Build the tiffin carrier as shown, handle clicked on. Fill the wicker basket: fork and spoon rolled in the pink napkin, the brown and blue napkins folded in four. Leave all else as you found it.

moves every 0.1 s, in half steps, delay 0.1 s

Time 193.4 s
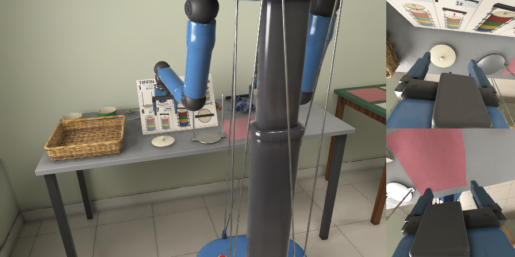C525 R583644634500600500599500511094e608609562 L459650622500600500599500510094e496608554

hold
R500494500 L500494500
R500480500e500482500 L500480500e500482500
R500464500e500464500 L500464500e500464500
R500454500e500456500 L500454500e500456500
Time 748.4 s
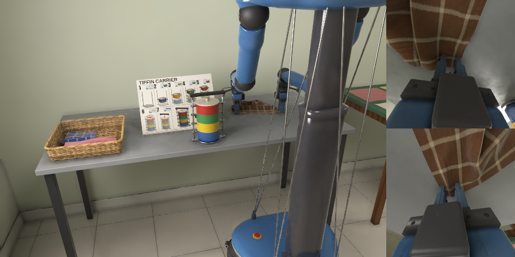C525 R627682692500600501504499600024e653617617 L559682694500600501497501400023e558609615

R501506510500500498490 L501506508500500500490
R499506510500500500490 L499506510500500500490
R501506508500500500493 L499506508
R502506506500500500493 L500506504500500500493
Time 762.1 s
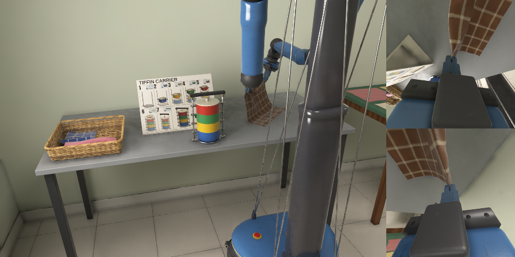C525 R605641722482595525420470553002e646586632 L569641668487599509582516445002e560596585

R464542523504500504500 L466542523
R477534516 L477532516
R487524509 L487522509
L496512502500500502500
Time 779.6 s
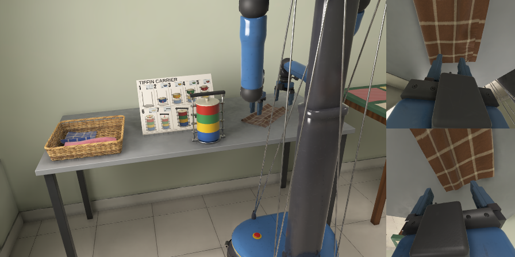C525 R630669696497600499441499581092e654607620 L581669660501600501559500419041e560611582

R503492464498536502462 L491490539502534498500
R499496464498536504500 L495496538500534498500
R497498466498536504500 L497498538500536500500
R493498465500536502500 L499498538502536500500
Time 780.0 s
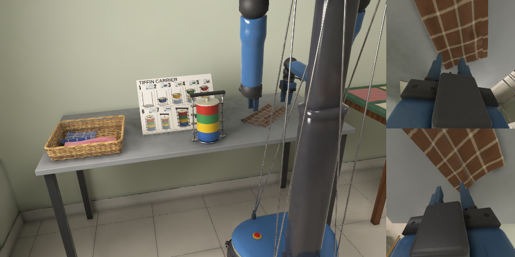C525 R631667688494600498465500594040e656609613 L579667668503600501535500406041e561609590

R491498467500534502500 L503498536502536498500
R488498469500534504500 L507498533500536498500
R484500469500536504500 L509498533500536498500
R482502470500536504500 L512500531500534498500
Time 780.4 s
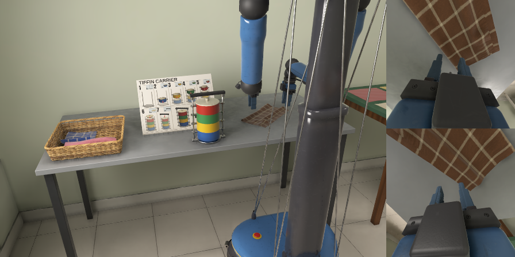C525 R629666681491600500491499600040e658611605 L580667676504600500508500400041e562607598

R480504474500536504500 L512502529500534498500
R478506476500536504500 L514504527500536498500
R478508478500534504500 L516506525500536500500
R476508480500534504500 L518506522500536500500
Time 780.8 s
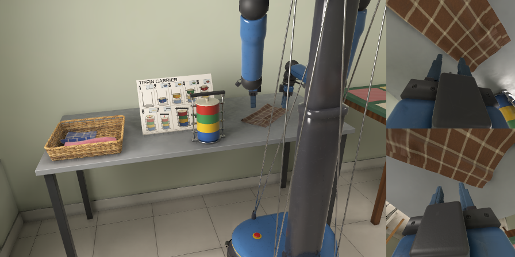C525 R625667675489599503519500598040e660611599 L582667683505600499481500402041e564604605

R475506484502536504500 L521506518500536498500
R473506484502536502500 L521506518500534498500
R473506488502536502500 L521506516500534498500
R475506492502534504500 L519506512500534498500
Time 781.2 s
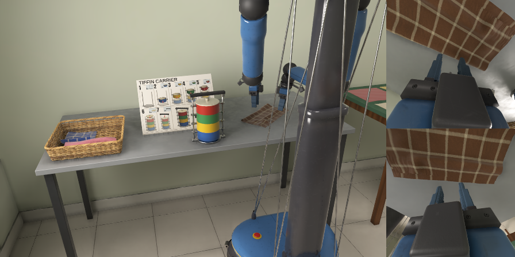C525 R620669672488599506541500591040e661612595 L586668687505600497458500409041e566601612

R478506494500528504500 L515504507500528498500
R484504495500520502500 L512504505500520500500
L508502503500510500500
R498500500
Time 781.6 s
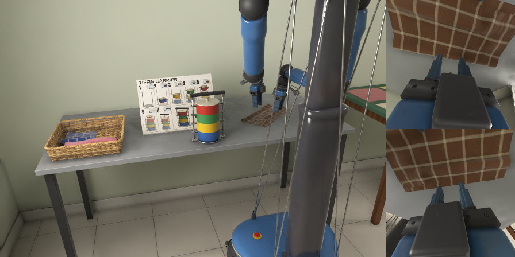C525 R615670670488599510562500578040e661612594 L590670690505600496437500422041e568599615

R500500500500500500500
hold
R498502500500500500503 L498502500500500500503
R498514500498500498500 L498514498
R498526502496500496500 L500528498
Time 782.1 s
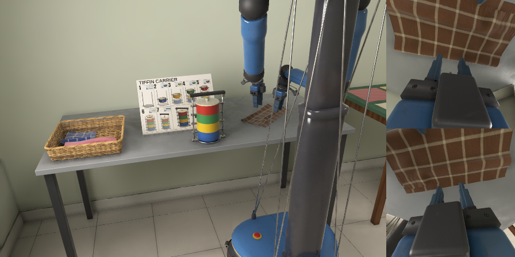C525 R614670670488599510563500577040e661612595 L591670690506600496436500423041e568599616

R498536502 L500536500
R498540502 L500538502
R500534500 L500534500
R500526498 L500526500
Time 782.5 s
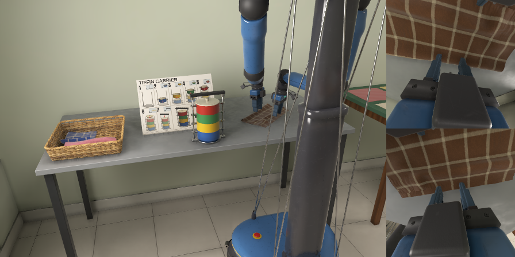C525 R614678670490599508563500577043e660612596 L590678689505600495436500423044e569597617

R500518498 L500518498
R500512498 L500510500500500500497
L500506500
L500504500
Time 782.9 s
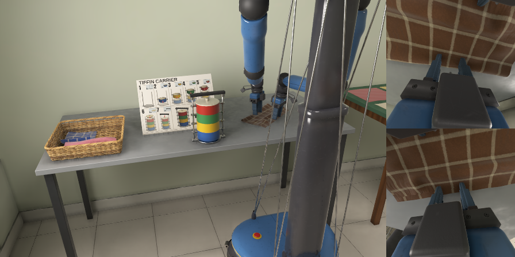C525 R614682670490599509563500577043e659611597 L590682689505600495436500423044e569596619

L500504500500500500509
R502506500500500500495 L500504500500500500504
hold
R500506500500500500494
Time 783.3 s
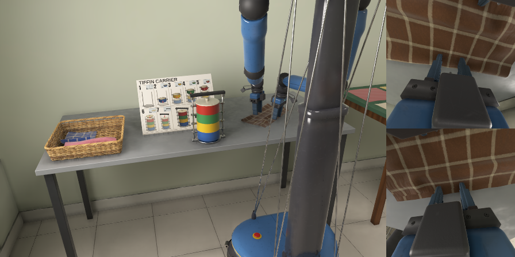C525 R614682670489599509563500577043e659612597 L591682689505600496436500423041e569596619

hold
L500504500500500500497
hold
R502506500500500500494 L500504500498500500496
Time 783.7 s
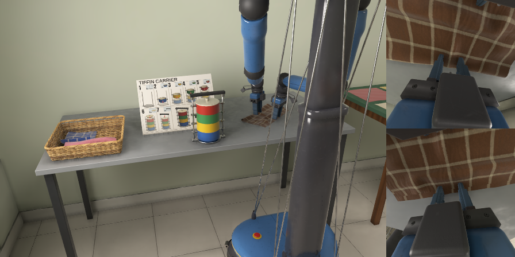C525 R614682670489599509563500577037e659612597 L591682689505600496436500423035e569596619

hold
hold
hold
R502506500498500500494 L498504498500500498494
